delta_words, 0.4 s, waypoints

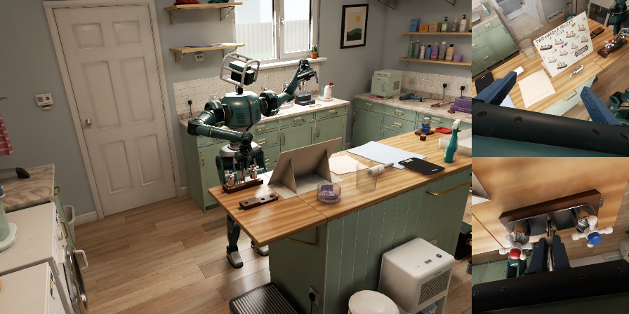R -4 799 1773, -12 95 27, -90 1 -44, 11. L 465 433 2275, 2 57 -82, -90 36 23, 110. Base. Camera 1811, -2 38 93, 100 6 0

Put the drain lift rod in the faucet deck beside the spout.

R down 11 tipaway 0 close 11 L right 0 B500500500
